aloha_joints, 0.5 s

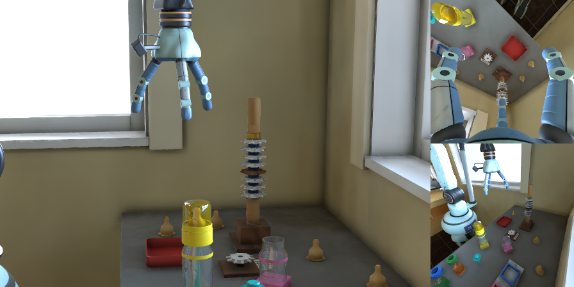R joints -10 -10 106 -2 74 -80, 341 54 1106, 0 0 -100, 0 100 0, 142, tips 0 -82 147, 71 41 147, -71 41 147. Torso joints 200. Camera 77 -1182 1261, 26 95 -18, 96 -27 0
[-0.170, -0.173, 1.851, -0.032, 1.285, -1.395, 1.00, 0.000, -0.082, 0.147, 0.071, 0.041, 0.147, -0.071, 0.041, 0.147, 0.200]

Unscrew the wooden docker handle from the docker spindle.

[-0.190, -0.126, 1.758, -0.036, 1.330, -1.210, 0.85, 0.000, -0.068, 0.146, 0.058, 0.034, 0.146, -0.058, 0.034, 0.146, 0.200]
